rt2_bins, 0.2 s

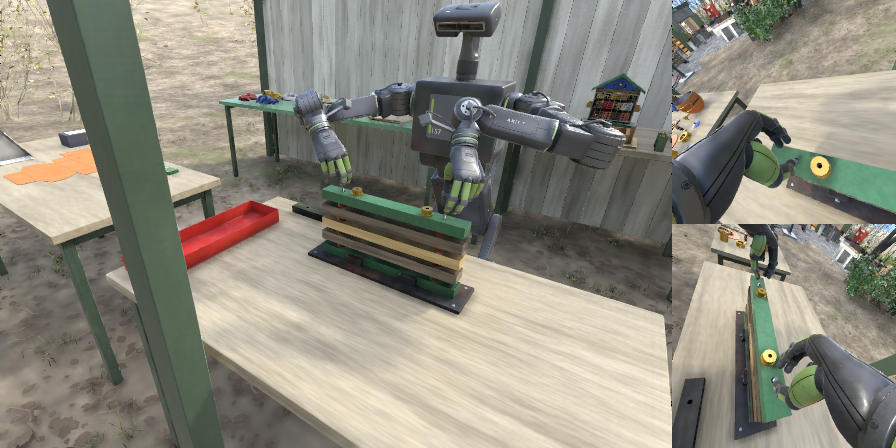R 508 -146 1035, -19 10 -98, 53 85 -1, 19, tips 16 33 122, 23 67 124, 6 67 124, -10 41 65, -21 39 59. L 509 163 1035, 12 -15 -98, -78 -63 1, 26, tips 15 -28 123, 23 -69 125, 6 -70 124, -10 -40 66, -21 -39 59. Base. Camera 1325 435 1399, -72 -53 -45, -59 81 0

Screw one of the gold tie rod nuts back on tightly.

0 127 136 131 126 120 194 158 128 128 128 128 128 128 128 128 128 128 128 128 128 128 128 128 119 132 136 132 171 157 128 128 128 128 128 128 128 128 128 128 128 128 128 128 128 128 128 128
